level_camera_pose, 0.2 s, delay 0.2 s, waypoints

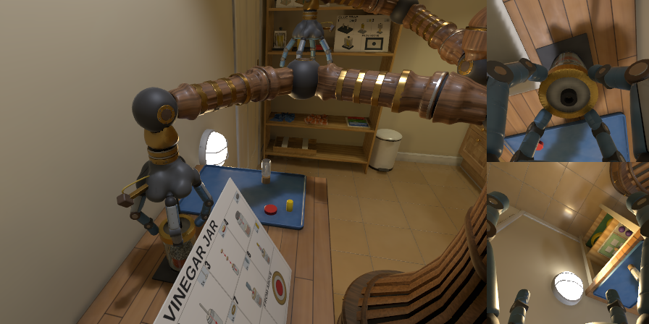R 273 226 1262, 0 100 0, -50 0 -87, 195, tips 0 -110 179, 109 0 179, 0 109 179, -109 0 179. L -166 445 486, 0 100 0, -97 0 -26, 81, tips 0 51 179, 51 0 179, 0 -50 179, -51 0 179. Base. Camera 586, -1 50 87, 100 2 0
R568557566500600500450500413195t500500500i500500500m500500500r500500500 L458611372500600500403500474081t500500500i500500500m500500500r500500500 B500500500

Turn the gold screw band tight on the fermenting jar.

L458611372500600500403500474064t500470487i460500482m500540481r539500483
